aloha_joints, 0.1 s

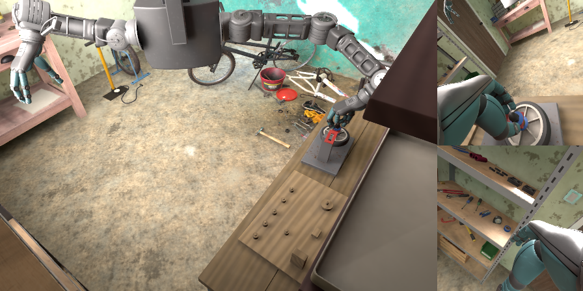R joints 2 105 28 120 87 -86 69, 455 -396 403, 9 12 -99, 85 -53 1, 96, tips 15 -12 123, 21 106 124, 4 106 125, -13 107 122. L joints 72 86 -82 70 127 -95 -112, 394 591 116, 0 -1 -100, 8 100 -1, 25, tips 15 -27 124, 24 -67 125, 7 -67 126, -10 -42 60. Torso joints 463. Base. Camera 1237 128 882, -71 -1 -70, 5 100 -6
[1.262, 1.497, -1.424, 1.221, 2.212, -1.662, -1.954, 0.26, 0.015, -0.027, 0.124, 0.024, -0.067, 0.125, 0.007, -0.067, 0.126, -0.010, -0.042, 0.060, 0.041, 1.826, 0.488, 2.098, 1.510, -1.500, 1.208, 1.00, 0.015, -0.012, 0.123, 0.021, 0.106, 0.124, 0.004, 0.106, 0.125, -0.013, 0.107, 0.122, 0.463, 0.000, 0.000, 0.000]

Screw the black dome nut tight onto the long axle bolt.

[1.213, 1.654, -1.423, 1.395, 2.299, -1.353, -1.603, 0.25, 0.015, -0.027, 0.124, 0.024, -0.067, 0.125, 0.006, -0.066, 0.126, -0.010, -0.041, 0.064, 0.041, 1.826, 0.488, 2.098, 1.510, -1.501, 1.208, 1.00, 0.015, -0.012, 0.123, 0.021, 0.106, 0.124, 0.004, 0.106, 0.125, -0.013, 0.107, 0.122, 0.464, 0.000, 0.000, 0.000]
